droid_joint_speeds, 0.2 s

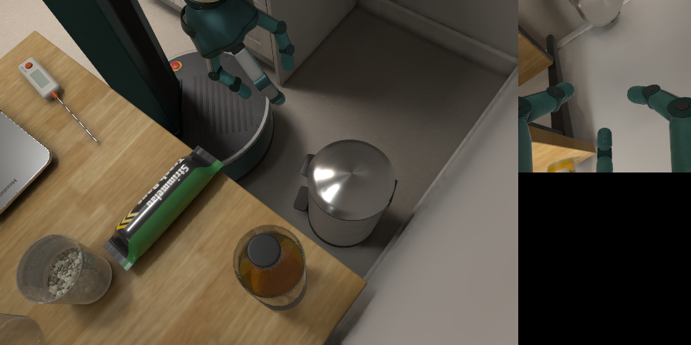R joints 68 27 72 -14 -99 -53, 287 -467 941, 43 -26 -86, 86 -18 48, 66, tips 0 -47 153, 33 19 153, -33 19 153. Torso joints 820. Camera 297 -823 1412, -7 41 -91, 99 -9 -12

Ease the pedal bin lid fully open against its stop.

[-0.08, -0.74, 0.33, 0.36, 0.75, 0.64, 0.60, 0.000, 0.003, -0.005, -0.010, -0.004, -0.005, 0.010, -0.004, -0.005, 0.000]
